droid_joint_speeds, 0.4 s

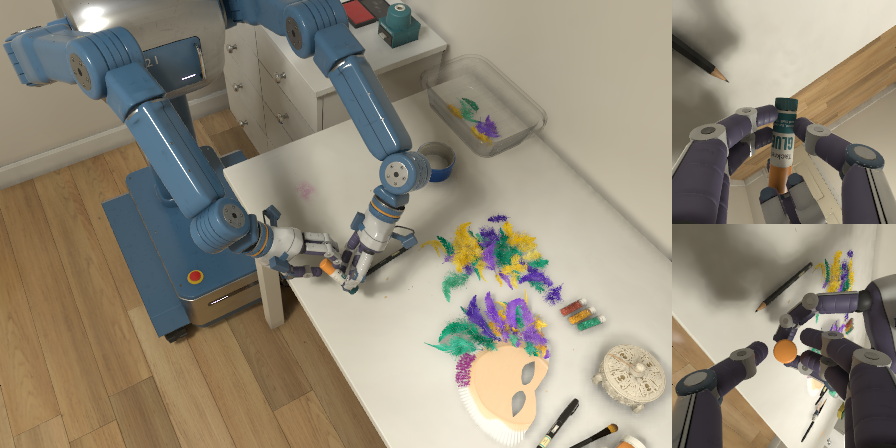R joints 124 -18 62 66 -50 -96, 701 83 120, 23 67 -70, 22 67 71, 29, tips 0 -24 146, 12 23 147, -12 23 147. L joints 116 2 49 38 -62 128, 734 116 91, 16 -54 -82, 80 -42 43, 13, tips 0 16 144, 12 -13 146, -12 -15 146. Torso joints 571. Camera 1190 -192 1022, -50 31 -81, 50 87 2

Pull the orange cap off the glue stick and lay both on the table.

[0.01, 0.00, 0.01, 0.00, 0.00, 0.00, 0.89, 0.000, 0.013, 0.000, 0.000, -0.012, 0.000, 0.000, -0.012, 0.000, 0.00, 0.00, 0.00, 0.00, 0.00, 0.00, 1.00, 0.000, 0.000, 0.000, 0.000, 0.000, 0.000, 0.000, 0.000, 0.000, 0.000]
